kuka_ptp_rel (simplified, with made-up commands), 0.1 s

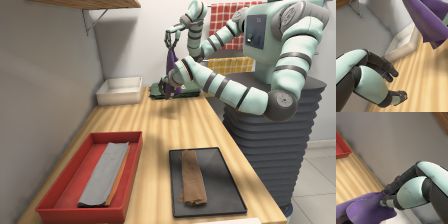R joints 53 14 -24 126 85 -162 109, 452 -57 1141, 22 0 -98, 96 18 22, 0, tips 13 30 106, 19 42 106, 3 42 106. L joints 26 40 -17 106 92 -69 -3, 484 145 980, 13 -33 -93, -55 76 -35, 27, tips 12 -19 104, 18 -59 105, 3 -60 105. Torso joints 313. Base. Camera 493 907 1258, -1 -90 -43, -100 3 -5

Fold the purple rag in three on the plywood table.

R: PTP_REL {A1 1.85, A2 1.95, A3 -1.32, A4 0.20, A5 3.01, A6 -0.08, A7 3.18}
R: GRIP(0.4)
L: PTP_REL {A1 -0.19, A2 -0.20, A3 -0.16, A4 0.00, A5 0.84, A6 -0.14, A7 -0.94}
L: GRIP(27.7)
